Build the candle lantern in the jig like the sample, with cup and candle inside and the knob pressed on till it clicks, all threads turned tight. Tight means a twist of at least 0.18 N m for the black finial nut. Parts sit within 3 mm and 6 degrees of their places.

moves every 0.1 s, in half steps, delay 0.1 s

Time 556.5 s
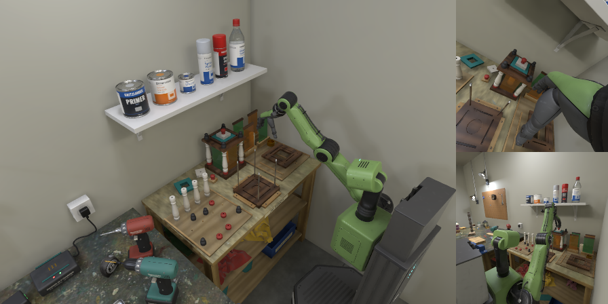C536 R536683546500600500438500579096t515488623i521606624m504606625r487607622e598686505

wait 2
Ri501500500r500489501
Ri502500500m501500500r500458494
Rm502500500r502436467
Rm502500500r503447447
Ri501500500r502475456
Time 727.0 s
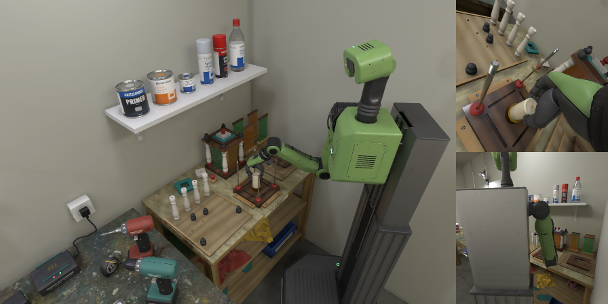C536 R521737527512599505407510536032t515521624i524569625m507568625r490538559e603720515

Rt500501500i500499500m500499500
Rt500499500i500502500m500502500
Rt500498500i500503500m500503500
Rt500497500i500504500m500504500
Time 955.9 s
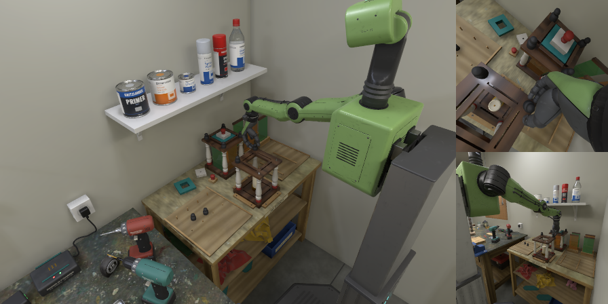C536 R521706550547582467433557547037t515521624i523573625m507573625r490540566e563631505

R497500486500382498500e499550474
R501498488498384500500e508564468
R505500486498384500500
R509500488498382500500
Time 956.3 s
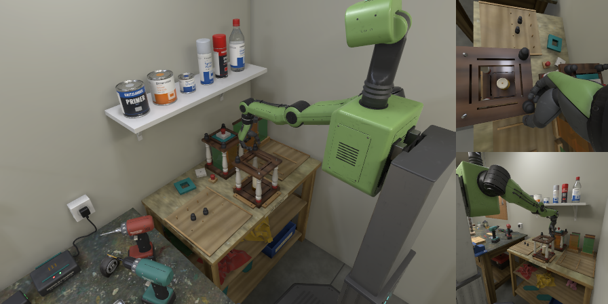C536 R521705550556582514421558481037t515521624i523573625m507573625r490540566e562638501

R511500489498382502500
R512500493498382502500
R514500497498382502500
R514500499500382502500
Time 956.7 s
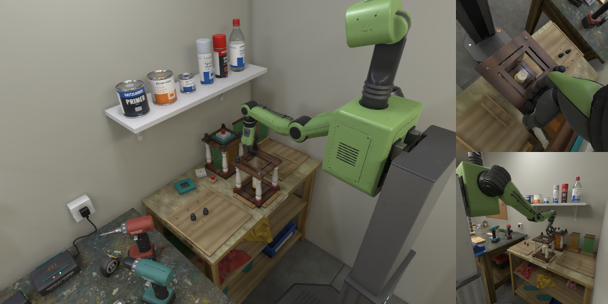C536 R521705549520583553470556423037t515521624i523573625m507573625r490540566e566653492

R514502503500390502500
R512500505500402502500
R508500504500430502500
R504500502500466500500
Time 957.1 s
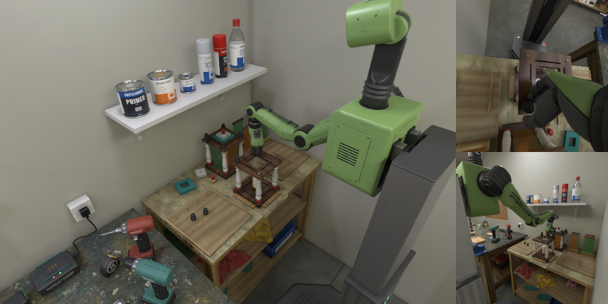C536 R522705549481583553525556421037t515521624i523573625m507573625r490540566e570658490

hold
hold
hold
hold
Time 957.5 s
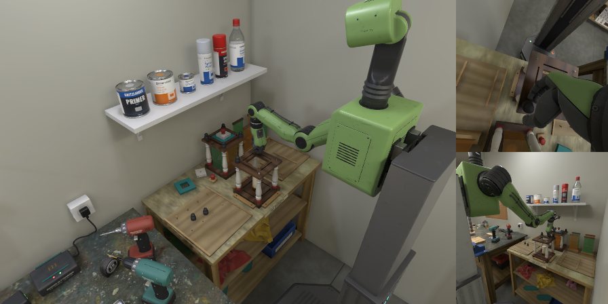C536 R522705549473583549536556426037t515521624i523573625m507573625r490540566e571659490

Rt500505500i500496500m499496500
Ri500495500
Rt500505500i500495500m500496500
Rt500505500i500495500m500496500
Rt500504500i500495500m500496500
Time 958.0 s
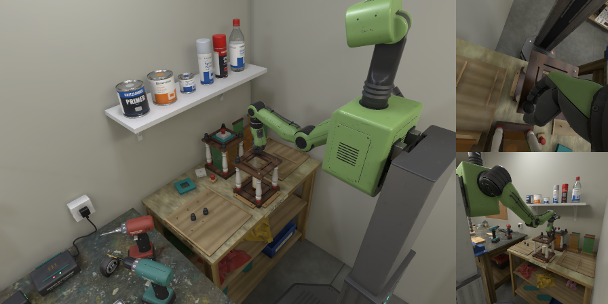C536 R523705549473583549536556426028t515526624i523568625m506569625r490540566e571659490

Rt500505500i500495500m500496500
Rt500499500i500500499m500498500
Rt500508498i500496499m500497499r500500499
Rt501517495i499493498m500494497r500500497
Rt502520494i499491498m500492497
R500500500500506500500t501515495i499494498m500493497r500500497
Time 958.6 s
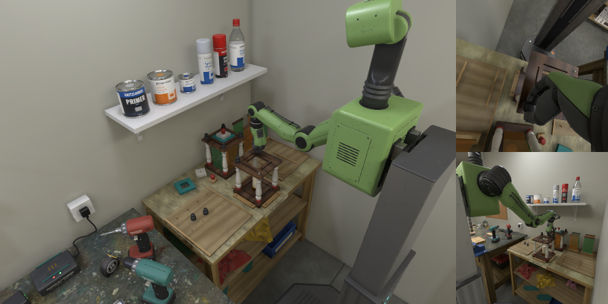C536 R523705549473583549536556426023t515528624i524565625m506566625r490540565e571659490

R496500500500534500500t501515495i499493498m500492497r500500497
R494500498500568500500
R488500501500594498500t502518495m499491497r500500497
R486500503500610498500t503520494i499493498m499490496r500501497
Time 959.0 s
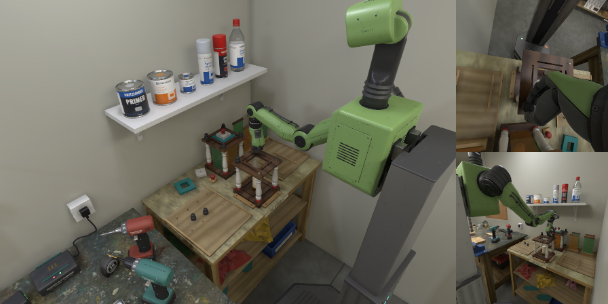C536 R522705549486583554517556419022t514528624i524563625m506566625r490540561e569657491

R486502505502616498500t504521494
R486502507502618498500i498492498m500489496r500501497
R488502509502618498500t504522493r500501498
R493502510502618498500
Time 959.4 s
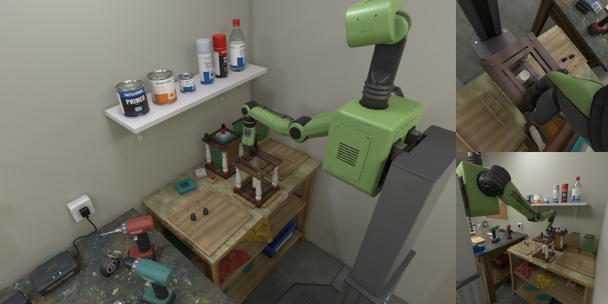C536 R521705549532582547454557432021t514529624i524563625m506566625r490541558e564648495

R495502512502618500500
R499502514502618500500r500501499
R503502514502618500500e494432532
R505502514500618500500e503448526
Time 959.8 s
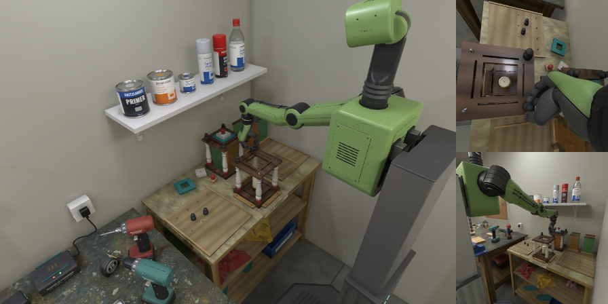C536 R521705550557582508419558490021t514529624i523563625m506566625r490542556e561636502

R507502512500618500500e515494513
R511504511500618500500e524536503
R512504509500618500500
R514504505500618500500t505515495i499495498m500491496
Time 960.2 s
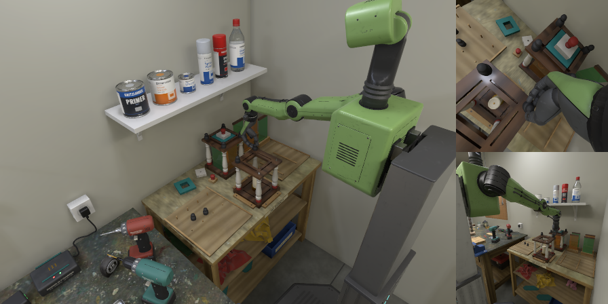C536 R521705551543582462439557555020t514530624i523563625m506566625r490543556e564632505

R516504503498618500500t505509498i500498499m500493498r500500501
R516506499498618500500t505506499i500499500m500495498r500499503
R516504495498618500500
R514504491498618500500i499500500r500499504
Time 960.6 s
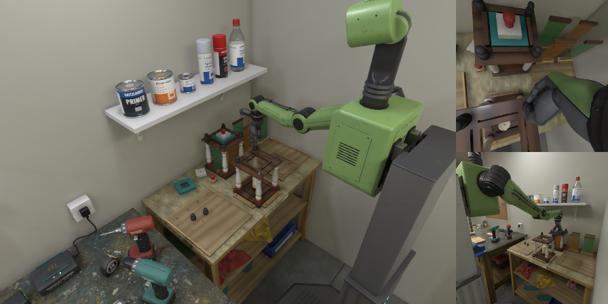C536 R522705552499582443501557582020t515529624i523562625m506566625r490543557e570646502

R513506489498618500500t502507499r500499503
R511506485498616500500
R509504484496616500500
R505504482496618500500i501499500
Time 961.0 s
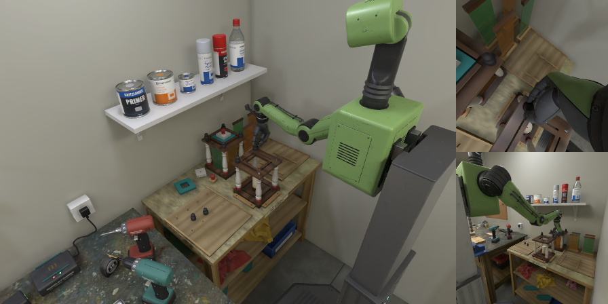C536 R523705551455582464562558553020t516529625i523563625m506566625r490541561e576657497

R501504482496618500500
R497504482496616500500
R493504484496604500500
R493504486496586500500t499506498m500496499r500500501
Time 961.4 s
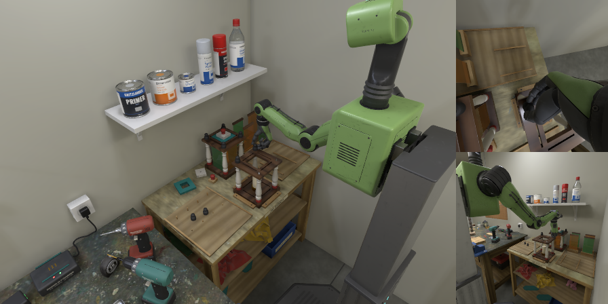C536 R524705550442581508580559488020t516529625i524563625m506566625r490541561e576661492

R494504492498552500500
R494504496498520500500
hold
hold
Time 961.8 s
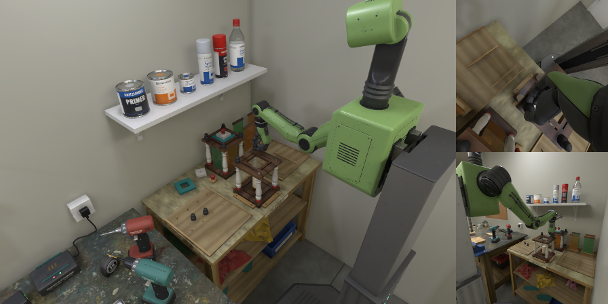C536 R524705549450581530568558455020t515529624i524563625m506566625r490541562e574661491

Rt500505499m500497500
Rt500502500m500499500
Rt500499500i500501500m500501500
Rt500498500i500502500m500502500
Rt500496500i500504500m500504500
Rt500496500i500505500m500505500
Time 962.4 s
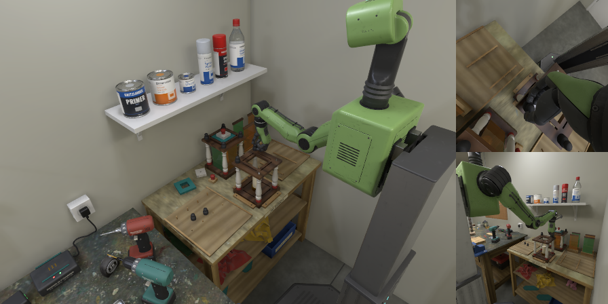C536 R523705549450582530568558455023t515528624i524564625m506568625r490541562e574661491

Rt500494500i500508500m500505500r500500502
R500500498i500508500m500502500r500499503
R502500500500500500500i500505500r500499503
R502500500i500501500
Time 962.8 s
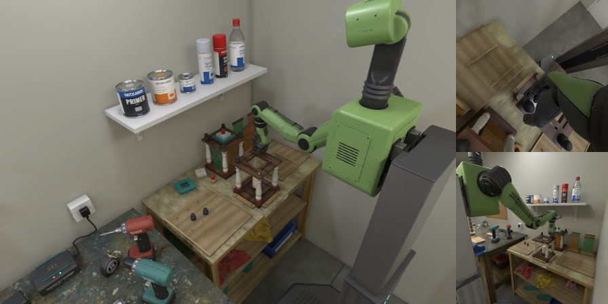C536 R523705549450581529568558455035t515522624i524572625m507573625r490541563e574661491

R502500500500494500500r500500501
R502500504500466500500r500500501
R502500508502434500500
R503500512502406500500
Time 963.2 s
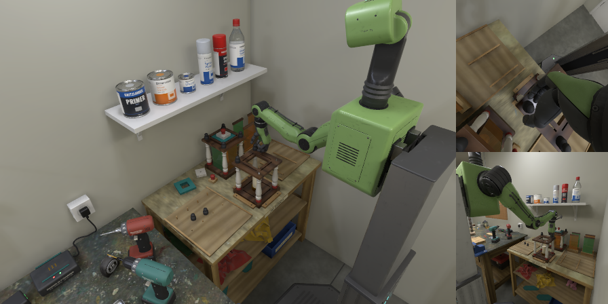C536 R523706550446582521575558467037t515521624i524573625m507573625r490540566e575661491

R501500512502390500500
R499498514502384500500
R495498512502382500500
R491500510502382500500
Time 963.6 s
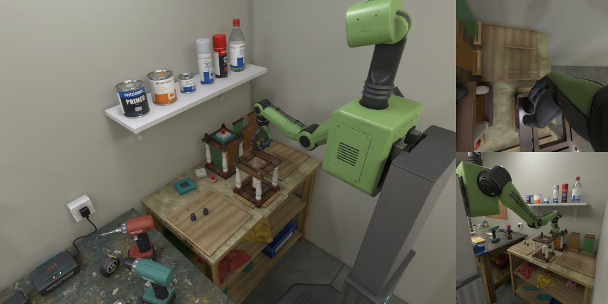C536 R523706550444582484578558522037t515521624i524573625m507573625r490540566e576659495

R488500509502382500500
R488500507502382500500
R488500505500382500500
R488500501500382500500
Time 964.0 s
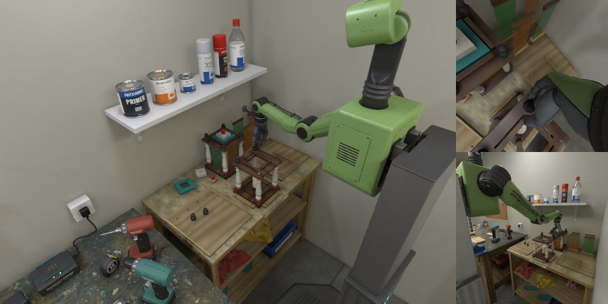C536 R522706551476582448534557574037t515521624i524573625m507573625r490540566e573652500

R486498499500382500500
R486500497500382500500
R488498495500382500500
R490500491502382500500e468434508
